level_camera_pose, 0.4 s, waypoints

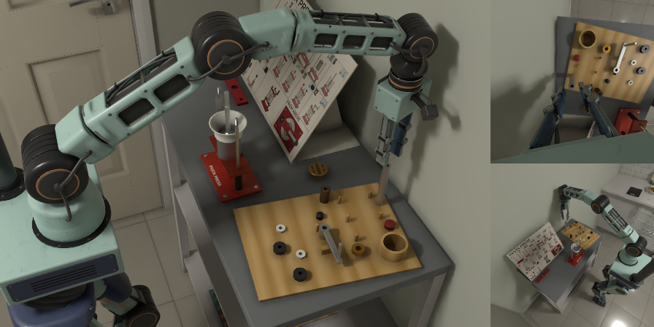R 293 911 942, 0 100 0, -76 0 -65, 33. Base. Camera 1089, -1 71 71, 100 1 0
R573728486500600500424500435033 B500500500

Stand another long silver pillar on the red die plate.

R573740485500600500424500435033
